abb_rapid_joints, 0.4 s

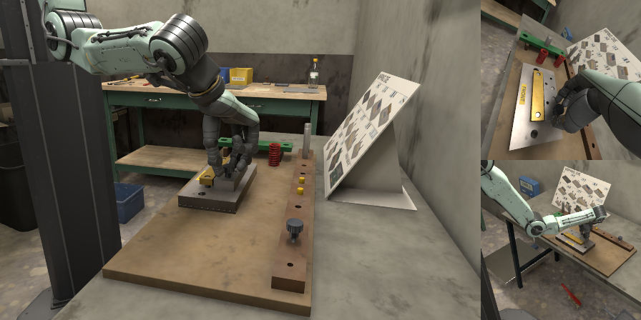R joints -26 22 72 37 -90 -85, 496 340 97, 1 0 -100, -37 93 0, 31, tips 19 31 149, 31 81 150, 8 81 150, -13 48 79. Torso joints 839. Base. Camera 1065 107 321, -86 39 -33, 41 91 2
MoveAbsJ [-26.0,22.2,71.7,36.8,-90.4,-84.8], vmax, fine, tool0;
g_MoveTo 31.4;
Set_thumb [19.3,30.7,148.7];
Set_index [30.7,81.2,149.7];
Set_middle [7.9,81.1,149.6];
Set_ring [-13.3,48.2,79.3];
Set_torso [838.8];
Set_base [0.0,0.0,0.0];

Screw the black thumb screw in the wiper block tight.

MoveAbsJ [-28.9,36.6,47.4,32.1,-102.8,-118.8], vmax, fine, tool0;
g_MoveTo 27.4;
Set_thumb [19.2,34.7,148.7];
Set_index [30.7,78.1,149.7];
Set_middle [7.9,78.1,149.6];
Set_ring [-13.4,48.9,79.1];
Set_base [0.1,0.0,0.0];
